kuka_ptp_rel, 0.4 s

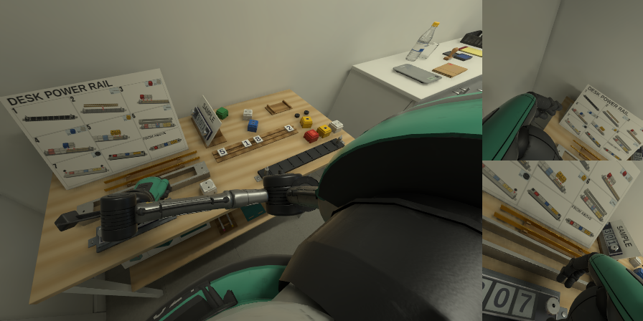R joints 34 11 -67 108 -8 -109 83, 398 23 61, 6 -2 -100, 92 -38 6, 51, tips 14 14 125, 24 80 126, 6 80 126, -10 40 66, -21 39 60. L joints 73 112 -36 123 116 -63 81, 382 328 486, 34 -75 -57, -79 -55 25, 96, tips 15 12 123, 21 -106 124, 4 -106 125, -13 -107 122, -28 -104 102. Torso joints 336. Base. Head -34 49. Camera 83 -44 537, 51 -37 -78, -57 -82 2

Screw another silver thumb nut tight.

R: PTP_REL {A1 0.03, A2 2.41, A3 -0.32, A4 2.09, A5 1.50, A6 3.28, A7 -2.97}
R: GRIP(40.2)
R: SET_thumb({thumb_x 0.9, thumb_y 4.9, thumb_z 0.0})
R: SET_index({index_x 0.1, index_y -6.5, index_z -0.1})
R: SET_middle({middle_x 0.4, middle_y -6.4, middle_z 0.6})
L: PTP_REL {A1 -0.03, A2 -0.04, A3 0.08, A4 0.04, A5 -0.05, A6 -0.03, A7 0.09}
